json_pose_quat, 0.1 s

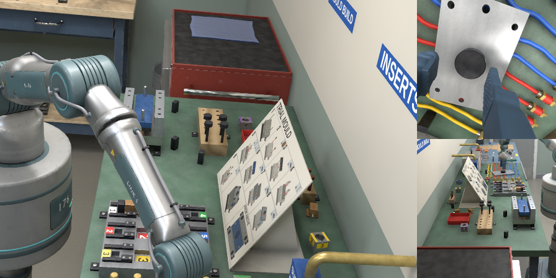R 555 -491 69, 0 0 -100, -49 87 0, 62. Base. Camera 658 -1260 967, -10 87 -48, 98 17 11
{"arm": {"position": [0.555, -0.491, 0.069], "rotation": [0.002, -0.254, 0.967, 0.001], "gripper": 0.062}, "base": [0.000, 0.000, 0.000]}

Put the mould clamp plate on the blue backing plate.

{"arm": {"position": [0.555, -0.492, 0.066], "rotation": [0.001, -0.252, 0.968, 0.001]}}
